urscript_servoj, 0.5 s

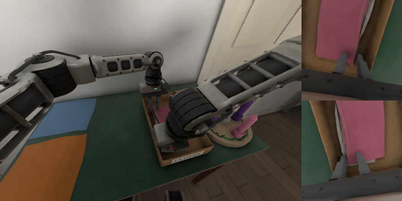R joints 111 26 -109 137 -95 71 96, 289 -60 770, 18 5 -98, 26 -97 0, 25. L joints 92 8 -94 71 -76 89 -102, 455 -17 771, -18 -5 -98, -25 97 0, 25. Torso joints 226. Base. Head 0 41. Camera 124 0 1107, 75 0 -66, 0 -100 0
servoj([1.9351, 0.4568, -1.9038, 2.3948, -1.6662, 1.2341, 1.6743]) # right
rq_move(196) # right
servoj([1.6104, 0.1323, -1.6444, 1.2443, -1.3257, 1.5596, -1.7809]) # left
rq_move(197) # left
set_torso([0.226])
set_base([0.000, 0.000, 0.0000])
set_head([0.0007, 0.7206])

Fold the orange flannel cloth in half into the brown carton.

servoj([2.0246, 0.4818, -1.8167, 2.3810, -1.5067, 1.2709, 1.6187]) # right
rq_move(180) # right
servoj([1.6709, 0.1319, -1.6047, 1.2383, -1.2845, 1.6233, -1.7736]) # left
rq_move(179) # left
set_base([0.000, 0.000, 0.0004])
set_head([-0.0020, 0.7203])
